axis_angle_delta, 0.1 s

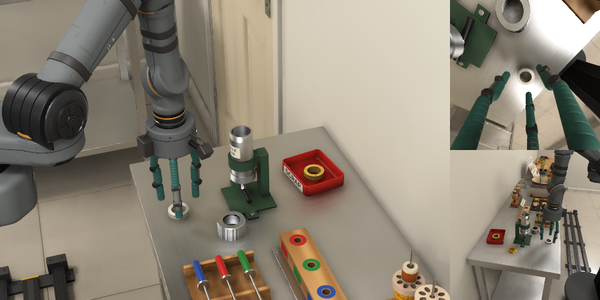R 427 125 42, 0 0 -100, -20 -98 0, 70. Camera 230 -1125 1031, 20 80 -57, 96 -27 -5

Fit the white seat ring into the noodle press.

position: -0.1 -0.1 -1.6; gripper: 3.6
